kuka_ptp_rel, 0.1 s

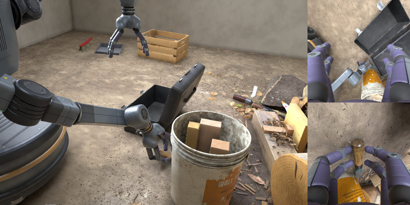R joints 58 -14 -111 46 43 -38 18, 675 293 39, 44 30 -85, 18 89 41, 34, tips 22 -27 175, 22 26 174, -22 26 174, -22 -26 174. L joints 21 134 -40 116 -56 65 29, 405 496 424, 0 0 -100, 83 56 0, 151, tips 22 88 176, 22 -88 176, -22 -88 176, -22 88 176. Torso joints 21. Camera 871 -639 814, -24 85 -47, 95 30 4

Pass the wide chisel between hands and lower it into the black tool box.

R: PTP_REL {A1 -0.14, A2 -0.13, A3 -0.04, A4 -0.31, A5 0.03, A6 0.14, A7 -0.10}
R: GRIP(21.5)
R: SET_thumb({thumb_x 0.0, thumb_y 4.2, thumb_z -2.8})
R: SET_index({index_x 0.0, index_y -8.2, index_z -4.6})
R: SET_middle({middle_x 0.0, middle_y -8.2, middle_z -4.6})
R: SET_ring({ring_x 0.0, ring_y 8.2, ring_z -4.6})
